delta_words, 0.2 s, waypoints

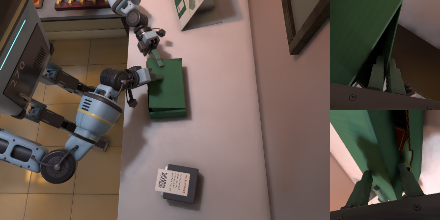R -121 901 416, 51 79 35, -83 55 -3, 46. L -100 903 478, 42 20 -88, 34 -94 -5, 6. Base. Camera 1005, -8 95 30, 100 9 0

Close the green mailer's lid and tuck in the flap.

R right 2 down 1 tipright 1 close 1 L left 1 down 2 tipright 1 close 6 B501500500
